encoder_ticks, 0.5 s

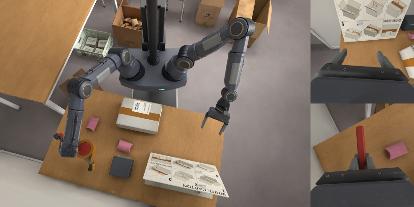R joints 16 57 -6 52 -44 78 -58, 547 -495 122, -29 -41 -87, -81 59 -1, 22. L joints 72 18 46 118 41 15 81, 478 337 212, 69 -28 -67, -37 -93 0, 94. Torso joints 505. Base. Camera 698 28 1226, -35 -1 -94, -1 100 -1
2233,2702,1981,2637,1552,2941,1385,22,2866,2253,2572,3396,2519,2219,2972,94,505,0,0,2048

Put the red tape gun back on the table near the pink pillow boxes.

2308,2774,1981,2619,1509,2787,1270,0,2866,2253,2573,3396,2519,2219,2971,94,505,0,0,2048
